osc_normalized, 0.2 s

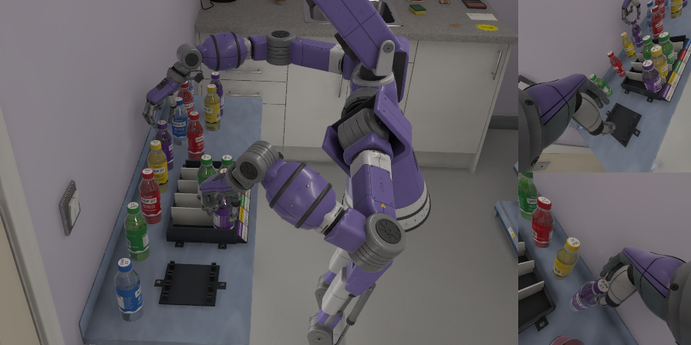R 635 -66 176, 0 1 -100, 75 66 1, 37, tips 15 21 125, 23 73 125, 7 73 125, -10 40 66. L 301 400 244, 1 0 -100, -94 35 -1, 39, tips 15 -20 125, 24 -74 126, 6 -74 125, -10 -40 66. Base. Camera 0 1376 1082, 18 -80 -58, -97 -23 3

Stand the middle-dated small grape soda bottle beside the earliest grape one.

[0.000, -0.001, -0.027, 0.000, 0.000, 0.000, 0.41, 0.000, 0.014, 0.000, 0.000, -0.015, 0.000, 0.000, -0.014, 0.000, 0.000, 0.000, 0.000, 0.000, 0.000, 0.000, 0.000, 0.000, 0.000, 0.18, 0.000, 0.000, 0.000, 0.000, 0.000, 0.000, 0.000, 0.000, 0.000, 0.000, 0.000, 0.000, 0.000, 0.000, 0.000]
